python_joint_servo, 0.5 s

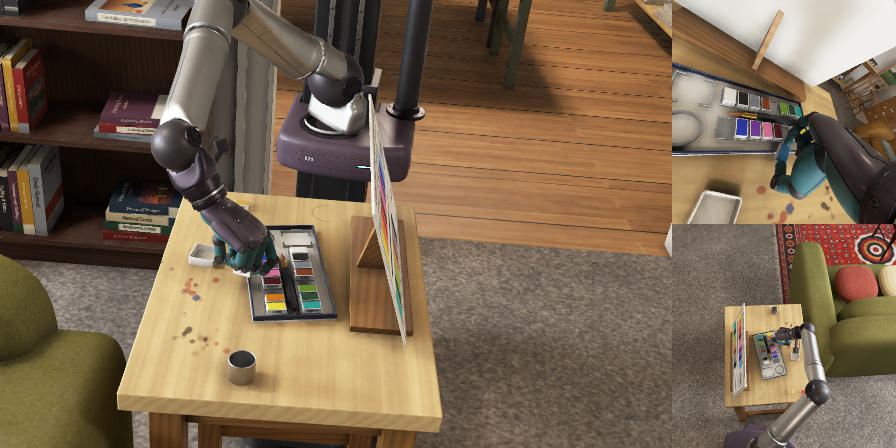R joints 43 56 46 70 0 64 -90, 613 -65 30, 1 0 -100, 22 98 0, 15, tips 17 26 107, 17 66 108, 6 45 62, -10 43 56, -22 42 51. Torso joints 547. Base. Camera 1713 166 818, -85 -7 -52, -13 99 9
arm.servo_j([0.752, 0.972, 0.810, 1.225, 0.006, 1.114, -1.576])
arm.gripper.move(0.015)
arm.move_thumb(0.017, 0.026, 0.107)
arm.move_index(0.017, 0.066, 0.108)
arm.move_middle(0.006, 0.045, 0.062)
arm.move_ring(-0.010, 0.043, 0.056)
arm.move_little(-0.022, 0.042, 0.051)
torso.move(0.547)
base.move(0.000, 0.000, 0.000)

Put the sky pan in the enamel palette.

arm.servo_j([0.830, 0.935, 0.918, 1.391, -0.094, 1.324, -1.883])
arm.gripper.move(0.000)
arm.move_thumb(0.017, 0.033, 0.104)
arm.move_index(0.018, 0.057, 0.104)
arm.move_middle(0.006, 0.045, 0.063)
torso.move(0.545)
